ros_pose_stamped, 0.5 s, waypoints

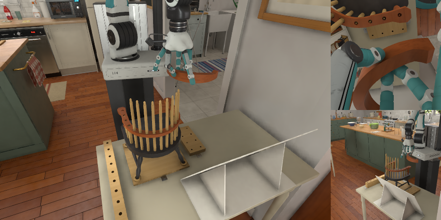R 363 207 384, 0 1 -100, -59 80 1, 14, tips 0 -16 146, 90 -29 145, 7 13 145, -7 12 145, -100 -32 140. Base. Camera 996 66 662, -81 12 -58, 15 99 0
pose: {position: {x: 0.3635, y: 0.2071, z: 0.3844}, orientation: {x: -0.313, y: 0.950, z: 0.006, w: 0.001}}
gripper: {position: 0.0136}
thumb: {thumb_x: 0.0000, thumb_y: -0.0156, thumb_z: 0.1456}
index: {index_x: 0.0895, index_y: -0.0290, index_z: 0.1454}
middle: {middle_x: 0.0071, middle_y: 0.0130, middle_z: 0.1449}
ring: {ring_x: -0.0066, ring_y: 0.0124, ring_z: 0.1448}
little: {little_x: -0.0998, little_y: -0.0323, little_z: 0.1401}
base: {forward: 0.0000, left: 0.0000, turn_left: 0.000}

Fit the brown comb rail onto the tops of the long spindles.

pose: {position: {x: 0.4499, y: 0.1228, z: 0.4220}, orientation: {x: -0.442, y: 0.897, z: -0.001, w: 0.001}}
gripper: {position: 0.0001}
thumb: {thumb_x: 0.0000, thumb_y: 0.0112, thumb_z: 0.1262}
index: {index_x: 0.0895, index_y: -0.0289, index_z: 0.1455}
middle: {middle_x: 0.0062, middle_y: -0.0101, middle_z: 0.1319}
ring: {ring_x: -0.0062, ring_y: -0.0096, ring_z: 0.1328}
little: {little_x: -0.0997, little_y: -0.0323, little_z: 0.1406}
